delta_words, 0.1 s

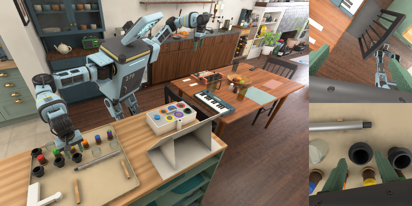R -402 682 499, 0 100 0, -77 0 -64, 52. L 365 367 1306, 0 100 0, -59 0 -81, 110. Base. Camera 756, 1 58 81, 100 -1 0

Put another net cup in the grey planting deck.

R left 1 down 20 tipaway 0 L right 0 B500500500
